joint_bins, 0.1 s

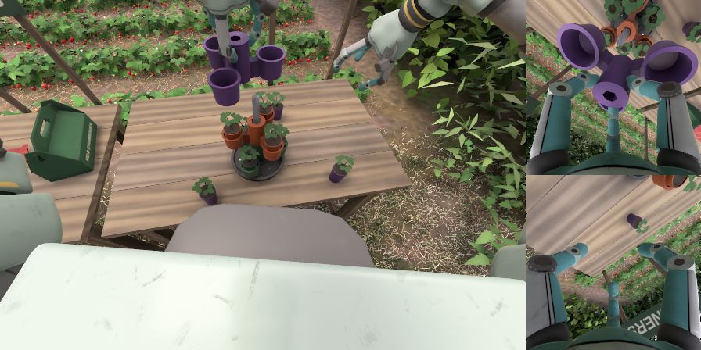R joints 92 44 -76 92 118 -95 35, 605 -200 302, 33 30 -89, 67 60 45, 82, tips 0 -49 147, 42 24 147, -42 24 147. L joints 119 27 -91 100 136 -110 104, 514 90 401, 30 -2 -95, -95 9 -30, 42, tips 0 28 145, 26 -14 146, -26 -15 146. Torso joints 375. Base. Camera 93 4 613, 49 4 -87, 7 -100 0

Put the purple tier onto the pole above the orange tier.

128 128 128 128 128 128 128 147 128 128 128 128 128 128 128 128 128 124 126 128 131 123 132 128 49 128 128 128 128 128 128 128 128 128 128 128 128 128
